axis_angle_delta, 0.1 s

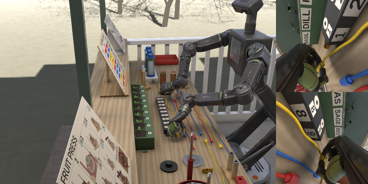R 530 -107 28, -10 -69 -71, 99 -16 1, 1, tips 17 35 106, 19 60 108, 6 43 64, -10 41 57, -22 41 52. L 543 466 28, -10 71 -70, -99 -15 0, 1, tips 19 -36 105, 18 -59 107, 7 -44 63, -10 -41 56, -22 -41 51. Base. Camera 814 1810 886, -4 -92 -40, -100 5 -2

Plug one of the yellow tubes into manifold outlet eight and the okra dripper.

right position: -0.1 0.1 0.4; rotation: -0.55 0.77 -0.32 0.2; gripper: 0.0; thumb: 0.2 0.9 -0.5; index: 0.2 -1.0 -0.6; middle: 0.0 0.1 -0.2; ring: 0.0 0.1 -0.2; little: 0.0 0.0 -0.1
left position: 0.0 0.0 0.4; rotation: 0.21 0.69 0.70 0.1; gripper: 0.0; thumb: -0.1 -0.5 -0.3; index: 0.2 0.9 -0.5; middle: 0.0 -0.1 -0.2; ring: 0.0 -0.1 -0.2; little: 0.0 -0.1 -0.2
base: 0.0 0.0 0.0
